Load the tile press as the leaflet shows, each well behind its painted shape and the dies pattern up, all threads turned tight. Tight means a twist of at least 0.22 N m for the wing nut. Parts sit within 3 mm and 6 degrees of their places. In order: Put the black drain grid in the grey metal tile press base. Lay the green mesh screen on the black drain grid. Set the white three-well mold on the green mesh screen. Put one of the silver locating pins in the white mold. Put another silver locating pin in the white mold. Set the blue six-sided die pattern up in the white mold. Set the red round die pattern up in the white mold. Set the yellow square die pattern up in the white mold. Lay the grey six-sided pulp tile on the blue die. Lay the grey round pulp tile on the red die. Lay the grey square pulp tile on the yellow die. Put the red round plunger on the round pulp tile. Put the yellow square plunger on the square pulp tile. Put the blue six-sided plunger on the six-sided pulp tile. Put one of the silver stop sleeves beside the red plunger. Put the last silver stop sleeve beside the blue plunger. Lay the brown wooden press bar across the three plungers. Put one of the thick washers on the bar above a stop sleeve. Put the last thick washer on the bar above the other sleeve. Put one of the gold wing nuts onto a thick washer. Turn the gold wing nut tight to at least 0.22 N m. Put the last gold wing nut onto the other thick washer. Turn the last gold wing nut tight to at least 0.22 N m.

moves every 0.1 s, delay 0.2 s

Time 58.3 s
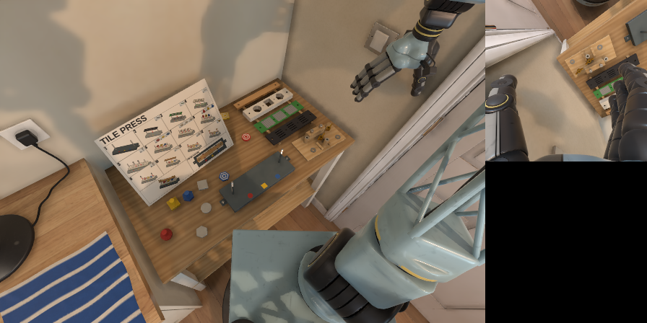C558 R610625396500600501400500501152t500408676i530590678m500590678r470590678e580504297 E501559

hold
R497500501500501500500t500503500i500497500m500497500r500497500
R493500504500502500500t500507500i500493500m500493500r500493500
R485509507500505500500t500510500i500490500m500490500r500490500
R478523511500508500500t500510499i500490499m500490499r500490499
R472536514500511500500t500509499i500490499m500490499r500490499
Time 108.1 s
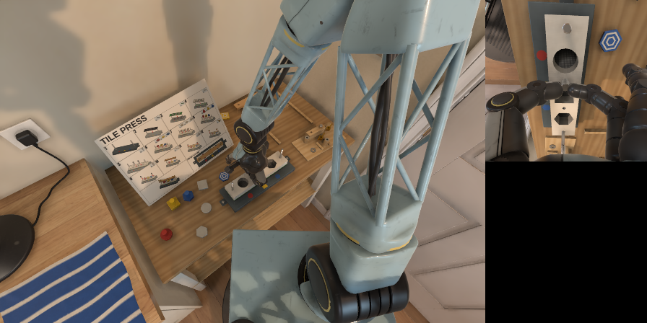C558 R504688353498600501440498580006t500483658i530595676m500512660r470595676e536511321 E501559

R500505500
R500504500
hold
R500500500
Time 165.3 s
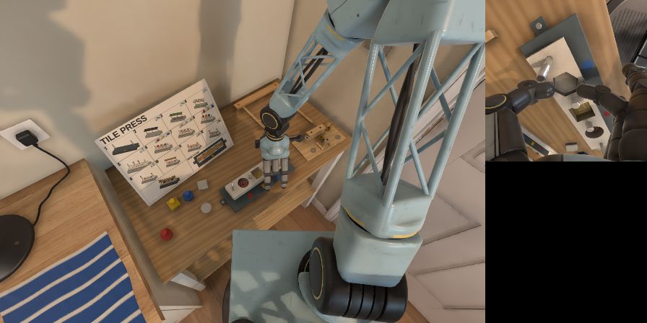C558 R525693368502600499513499401031t500471658i530594676m500525660r470598676e554517334 E501559

Ri500517490r500519487
Ri500516489r500515488
Ri500514490r500510492
Ri500511492r500507494
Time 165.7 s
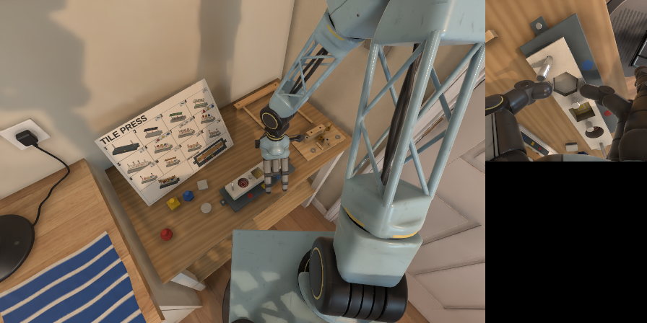C558 R525693368502600499513499401041t500467658i530613666m500531661r470617663e554517334 E501559

hold
R500497500i500502498r500502498
R497488498
R490479493i500502498
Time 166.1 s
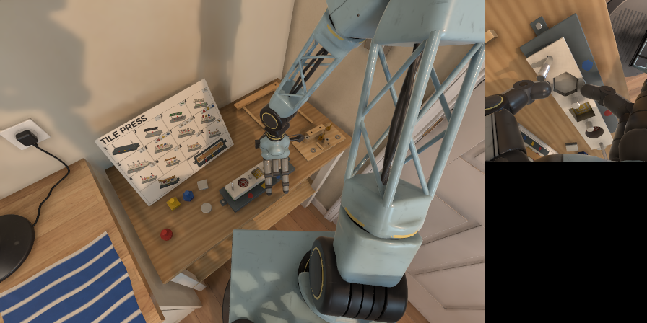C558 R525693368502600499513499401042t500466658i530623659m500532661r470623658e554517334 E501559

R475473483i500503497e491483472
R461474474e482483471
R451479468499500500500e476486474
R448483466i500504496
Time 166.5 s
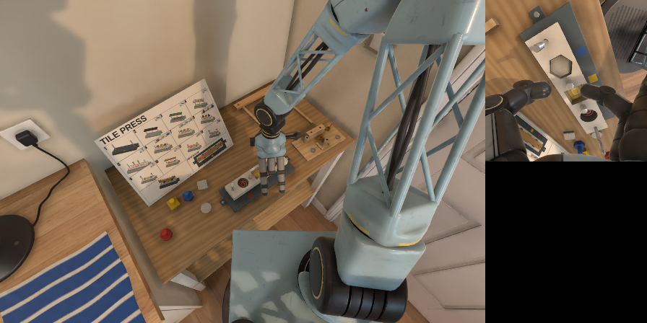C558 R518684364502600500513499401042t500466658i530622659m500532661r470624657e553513326 E501559

R446487465499500501500
R445488463
R445489464
R446491465499500501500
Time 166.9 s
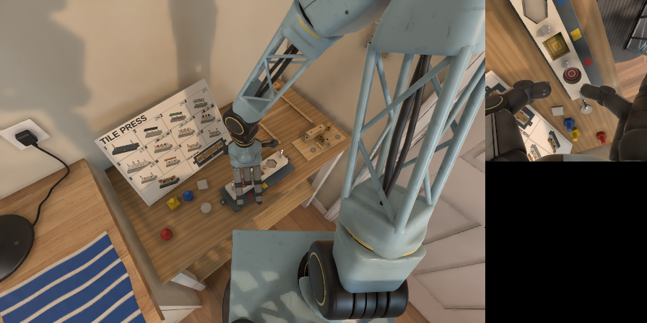C558 R495676348502600499513499401042t500466658i530622659m500532661r470624657e541507315 E501559

R448498466
R451508468e473509510
R459525474499500501500e471519529
R469540480e468529543
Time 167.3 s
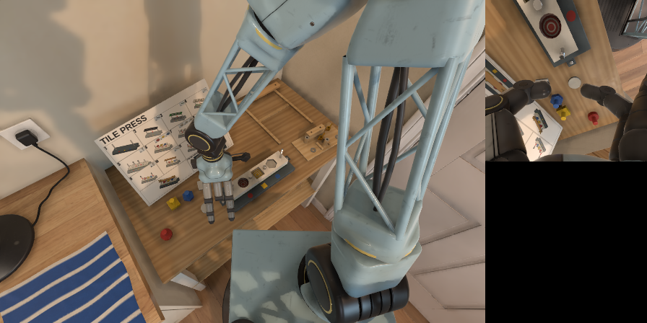C558 R473675334502600499512499401042t500466658i530622659m500532661r470624657e530508313 E501559

R480548487499500502500e464532541
R490548492
R497539497
R500528499
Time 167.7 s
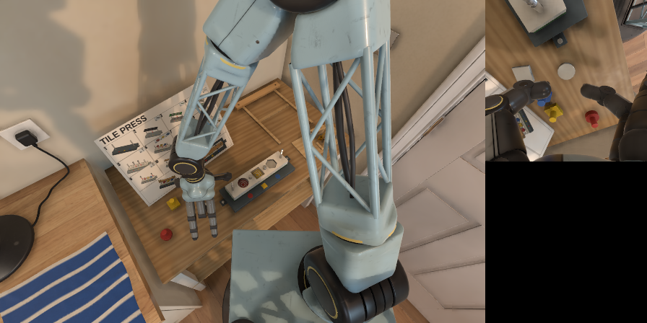C558 R464690327501600498512498401042t500466658i530622659m500532661r470624657e519517325 E501559

R501515501
hold
hold
hold
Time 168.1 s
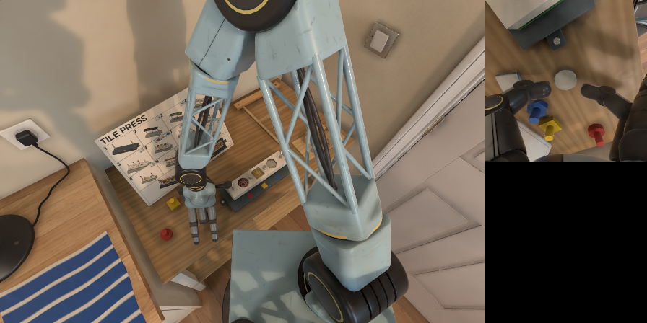C558 R464701327500600498512498401042t500466658i530622659m500532661r470624657e507524329 E501559

hold
R500503500
R500507499
R500509499
R500509500
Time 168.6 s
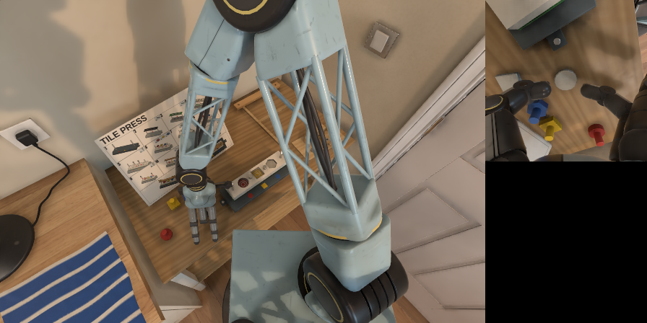C558 R464701327500600498512498401042t500466658i530622659m500532661r470624657e507524329 E501559

R501508500
R501508500
R500505500
hold
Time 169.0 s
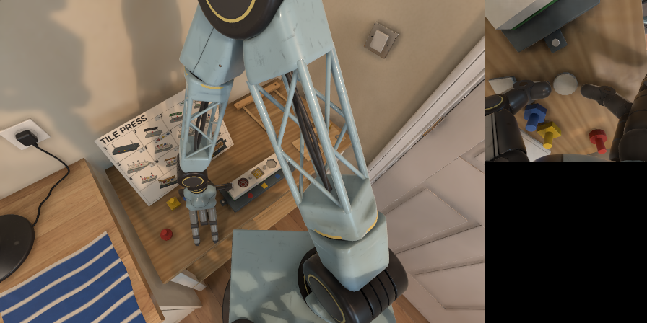C558 R464705327500600498512498401042t500466658i530622659m500532661r470624657e503526330 E501559

hold
hold
Rt500505500i500503497m500496500
Rt500506500m500494500
hold
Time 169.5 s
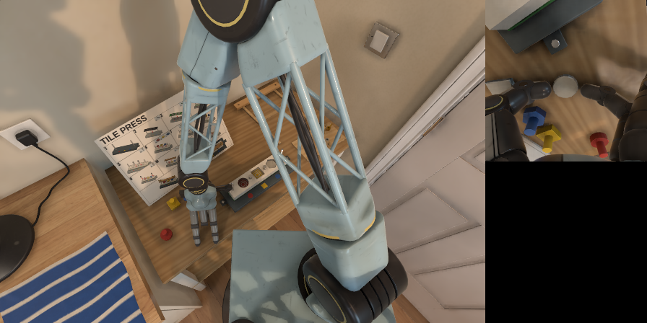C558 R464706327500600498512498401042t500466658i530622659m500532661r470624657e502527330 E501559

Rt500504500i500503497m500494500
Rt500499499m500499499
Rt500500499i500502498m500496498r500499502
Rt500501498i500499500m500495497r500495504
Ri500498502r500493506
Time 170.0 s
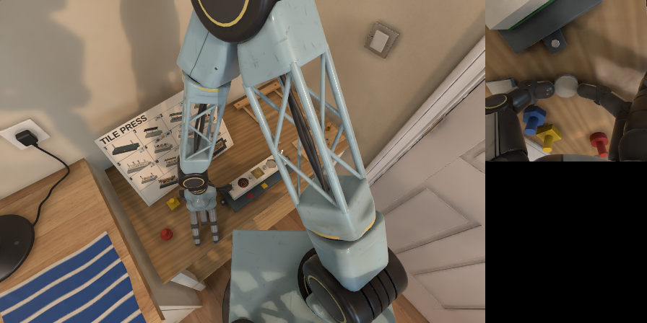C558 R464706327500600498512498401032t500471658i530621661m500526660r470624657e502527330 E501559

R501494500t500503499i500497502m500495499r500492506
R501482500t500504499i500498502m500494498r500492506
R503467502t500505499i500497502m500493498r500492506e532479490
R507454504t500506498i500497502m500492497r500492505e539469477
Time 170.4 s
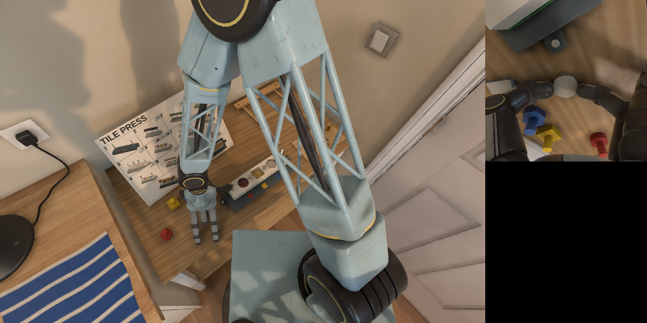C558 R464704327500600498512498401031t500470658i530615665m500525660r470617663e505525329 E501559

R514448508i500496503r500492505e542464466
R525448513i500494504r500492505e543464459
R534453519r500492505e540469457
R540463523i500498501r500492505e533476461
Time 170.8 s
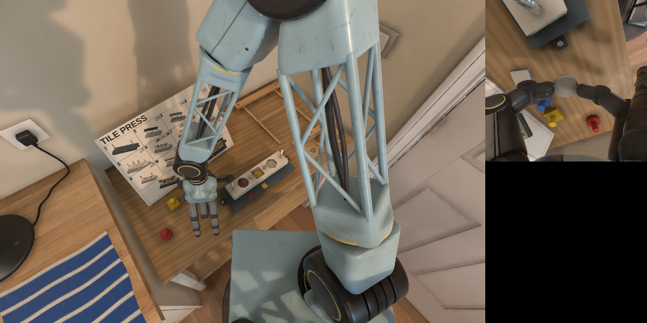C558 R467689329500600499512499401031t500471658i530612668m500525660r470608669e517515321 E501559

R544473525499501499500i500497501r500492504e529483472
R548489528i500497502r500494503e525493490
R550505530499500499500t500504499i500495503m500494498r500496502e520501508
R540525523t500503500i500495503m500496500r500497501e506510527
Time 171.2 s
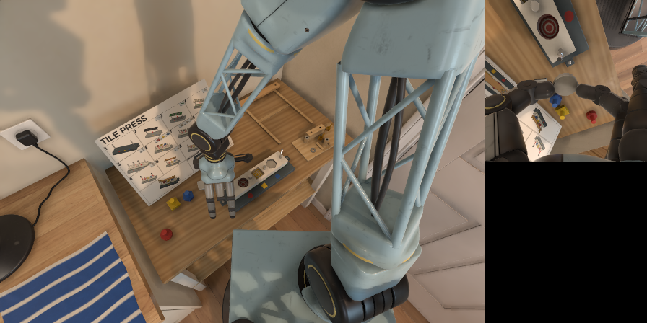C558 R482673338500600498512498401025t500473657i530606671m500521659r470599674e531505306 E501559

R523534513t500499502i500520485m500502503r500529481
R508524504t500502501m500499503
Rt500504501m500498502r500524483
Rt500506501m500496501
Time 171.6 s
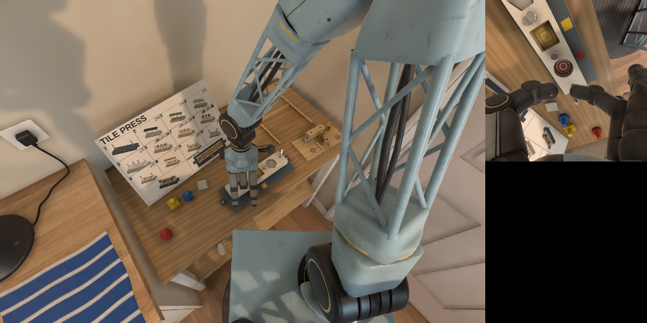C558 R498682347500600497512497401017t500476657i530612667m500516659r470610669e535509316 E501559

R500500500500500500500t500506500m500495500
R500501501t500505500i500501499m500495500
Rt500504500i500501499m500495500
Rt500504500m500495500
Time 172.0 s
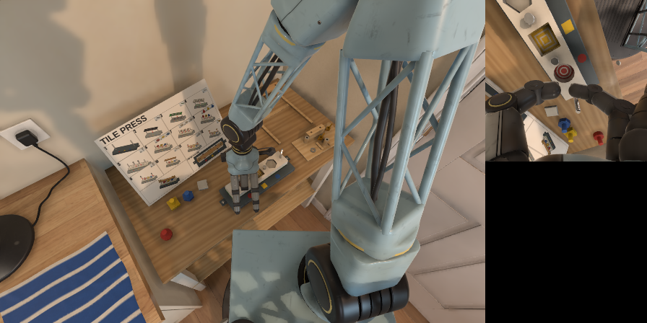C558 R498682347500600497512497401009t500481658i530624658m500513660r470624657e534508316 E501559

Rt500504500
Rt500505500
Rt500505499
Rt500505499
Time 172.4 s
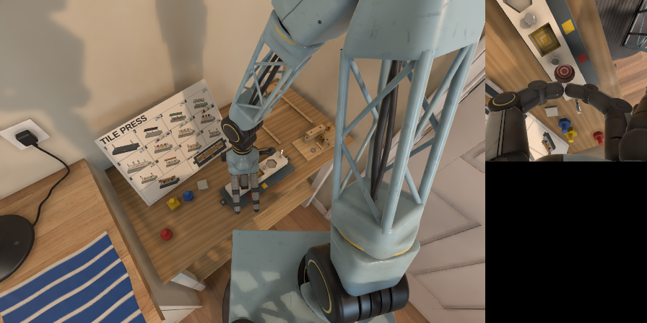C558 R498682347500600497512497401000t500485658i530625657m500508660r470625657e535509316 E501559

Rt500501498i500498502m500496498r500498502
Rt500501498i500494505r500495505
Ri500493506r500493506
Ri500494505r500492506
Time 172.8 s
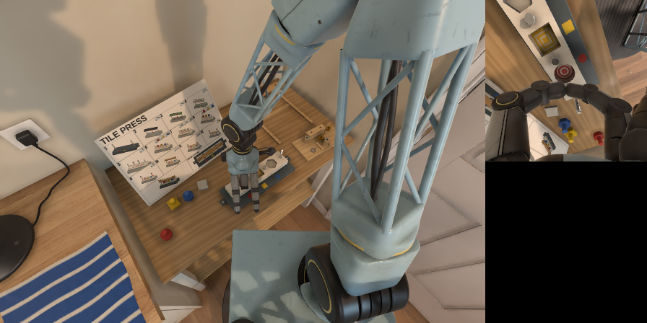C558 R498682347500600497512497401000t500488658i530624658m500508660r470624657e535509316 E501559

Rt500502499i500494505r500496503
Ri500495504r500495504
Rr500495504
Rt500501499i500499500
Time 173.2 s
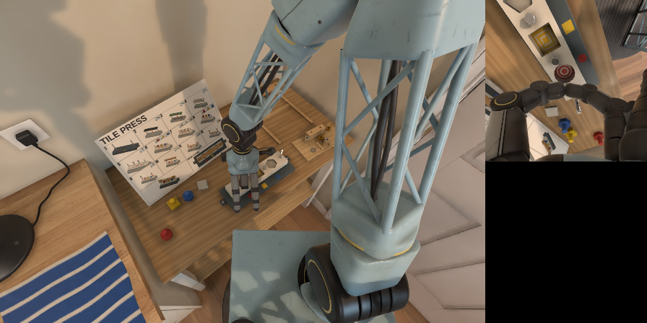C558 R498682347500600497512497401000t500487658i530616664m500507660r470616664e535509316 E501559

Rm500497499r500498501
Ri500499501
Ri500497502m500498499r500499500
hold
